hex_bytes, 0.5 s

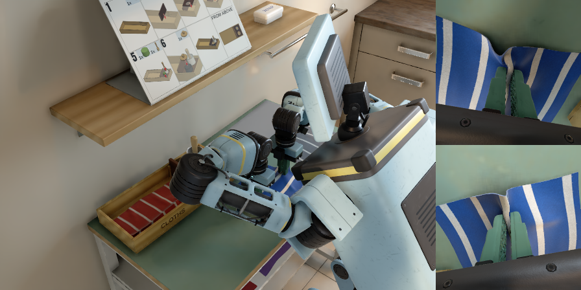R 185 1013 1168, -1 100 0, 78 0 -63, 8. L 81 1012 1041, -1 100 1, -79 -1 61, 8. Base. Camera 1052, -2 61 79, 100 4 0

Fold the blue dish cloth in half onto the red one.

8007FF73D800800800ED08017FE739800800800ECC800800800
